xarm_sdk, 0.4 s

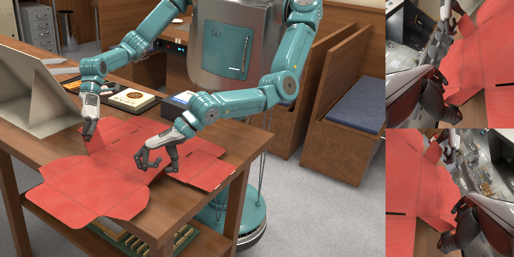R 648 -171 53, 25 -10 -96, 65 75 9, 28, tips 16 17 107, 16 77 108, 6 43 74. L 655 109 54, 26 9 -96, -62 78 -9, 28, tips 16 -17 107, 16 -77 108, 6 -44 75. Base. Camera 1260 602 630, -74 -47 -48, -57 82 6
right.set_servo_cartesian([648.3, -170.9, 53.1, 174.7, 14.7, 137.6])
right.set_gripper_position(251)
right.move_thumb(16.0, 16.8, 106.7)
right.move_index(16.2, 76.9, 107.6)
right.move_middle(6.0, 43.4, 74.4)
left.set_servo_cartesian([655.3, 109.3, 54.1, -174.7, 14.9, -139.8])
left.set_gripper_position(251)
left.move_thumb(16.0, -17.0, 106.8)
left.move_index(16.1, -77.1, 107.8)
left.move_middle(6.0, -43.5, 74.7)
base.move(0.0, 0.0, 0.0)

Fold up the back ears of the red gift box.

right.set_servo_cartesian([648.9, -167.8, 54.4, 174.5, 14.2, 136.8])
right.set_gripper_position(249)
right.move_thumb(16.5, 17.5, 106.9)
right.move_index(15.4, 76.5, 107.9)
right.move_middle(6.0, 43.4, 73.7)
left.set_servo_cartesian([655.1, 105.2, 56.0, -174.3, 14.3, -138.9])
left.set_gripper_position(246)
left.move_thumb(16.5, -17.1, 106.5)
left.move_index(16.2, -76.5, 107.8)
left.move_middle(6.0, -43.5, 74.8)
